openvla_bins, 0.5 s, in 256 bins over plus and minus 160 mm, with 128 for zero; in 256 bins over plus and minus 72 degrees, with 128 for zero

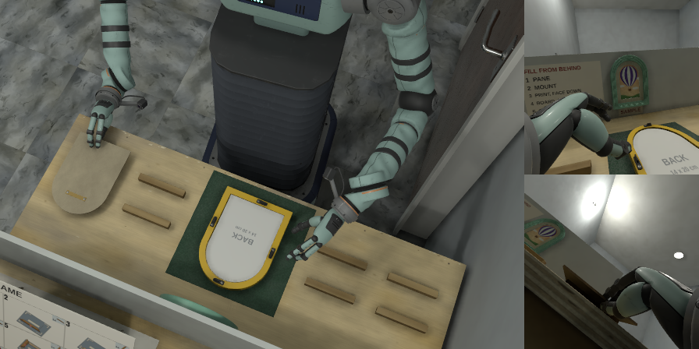R -405 -76 1700, -20 98 -2, -11 -4 -99, 0, tips 13 32 104, 19 44 105, 3 46 106. L 70 146 1524, -78 33 53, 17 -71 69, 56, tips 13 -9 105, 17 -87 105, 3 -70 105. Base. Camera 1577, 3 -38 -92

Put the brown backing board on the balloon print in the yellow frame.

129 128 128 128 128 128 0 130 140 118 128 120 123 128 123 124 128 128 128 128 128 128 145 128 124 128 128 128 128 128 134 128 128 128 128
